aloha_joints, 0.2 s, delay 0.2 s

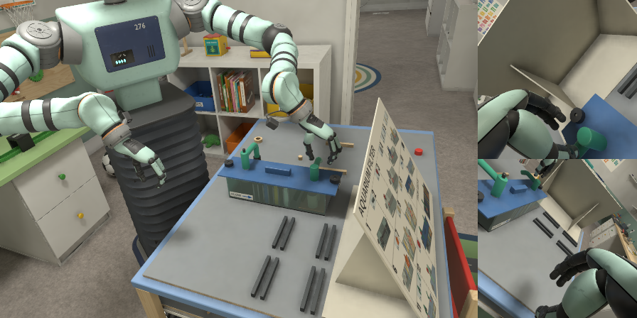R joints 60 60 -66 119 64 -68 68, 461 -131 921, -1 0 -100, 87 50 -1, 37, tips 12 14 104, 20 64 105, 5 64 105. L joints 67 43 -64 74 65 -93 109, 628 252 901, -2 5 -100, -83 -55 -1, 32, tips 13 -16 105, 20 -61 106, 5 -60 105. Torso joints 281. Base. Camera 1160 -258 1364, -75 40 -52, 52 84 -11
[1.162, 0.751, -1.112, 1.285, 1.131, -1.627, 1.900, 0.40, 0.013, -0.016, 0.105, 0.020, -0.061, 0.106, 0.005, -0.060, 0.105, 1.040, 1.047, -1.154, 2.079, 1.121, -1.189, 1.194, 0.46, 0.012, 0.014, 0.104, 0.020, 0.064, 0.105, 0.005, 0.064, 0.105, 0.281, 0.000, 0.000, 0.000]

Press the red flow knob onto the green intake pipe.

[1.110, 0.843, -1.073, 1.215, 1.114, -1.496, 1.773, 0.38, 0.013, -0.017, 0.105, 0.020, -0.061, 0.106, 0.005, -0.061, 0.105, 1.039, 1.047, -1.154, 2.077, 1.121, -1.187, 1.192, 0.46, 0.012, 0.014, 0.104, 0.020, 0.064, 0.105, 0.005, 0.065, 0.105, 0.281, 0.000, 0.000, 0.000]
